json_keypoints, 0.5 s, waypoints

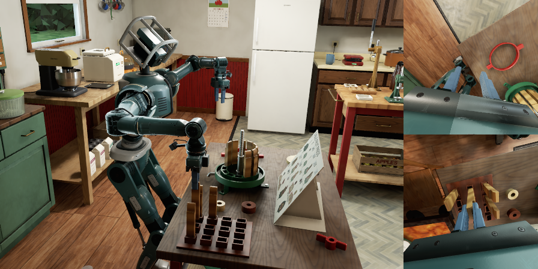R 405 -586 197, 1 0 -100, -2 100 0, 11. L 360 289 282, 1 0 -100, 74 -68 1, 44. Base. Camera 633 -1721 799, -17 93 -34, 98 19 2
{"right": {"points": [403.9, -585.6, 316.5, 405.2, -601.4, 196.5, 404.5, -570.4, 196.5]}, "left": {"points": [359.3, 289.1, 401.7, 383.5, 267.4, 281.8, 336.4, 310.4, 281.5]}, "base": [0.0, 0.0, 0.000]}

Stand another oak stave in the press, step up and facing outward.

{"right": {"points": [406.5, -530.0, 426.7, 413.9, -538.8, 306.9, 409.1, -519.4, 306.8]}, "left": {"points": [359.3, 289.3, 401.6, 383.5, 267.5, 281.8, 336.4, 310.6, 281.4]}, "base": [0.1, -0.4, 0.000]}
